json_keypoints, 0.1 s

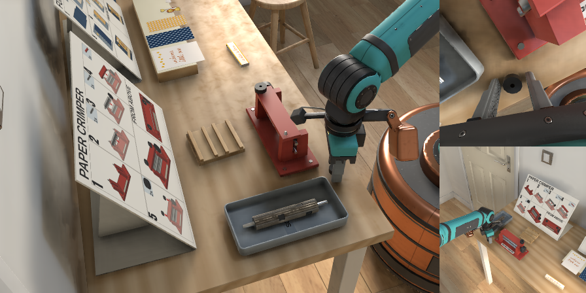R 627 71 14, 0 1 -100, -46 -89 -1, 40. Camera 1067 576 765, -24 -65 -72, -91 42 -7
{"arm": {"points": [626.5, 70.4, 134.4, 640.5, 97.5, 14.6, 612.8, 44.4, 14.3]}}

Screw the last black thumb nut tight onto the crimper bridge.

{"arm": {"points": [625.9, 70.8, 134.3, 634.4, 87.3, 14.4, 617.8, 55.5, 14.2]}}
